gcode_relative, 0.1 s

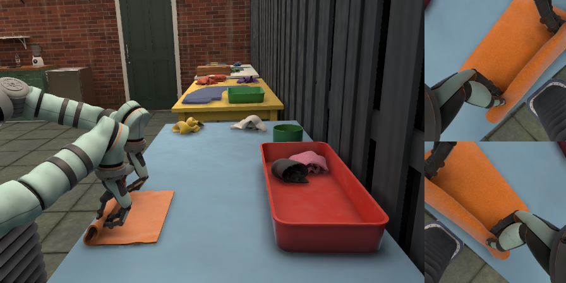R 481 -86 41, -65 0 -76, 76 0 -65, 6, tips 13 31 104, 18 48 106, 3 52 104. L 479 80 40, -66 1 -75, -75 0 66, 1, tips 13 -29 106, 18 -42 106, 3 -43 105. Base. Camera 780 -773 425, -6 96 -29, 100 5 -4

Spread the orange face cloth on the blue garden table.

T1 G91 G1 X3.1 Y-0.1 Z-2.2 A-0.1 B2.3 C0.0 S0.0
T2 G91 G1 X2.7 Y0.0 Z-2.1 A0.1 B2.1 C0.0 S0.0
T2 M100 (middle) -0.5 1.0 -0.3
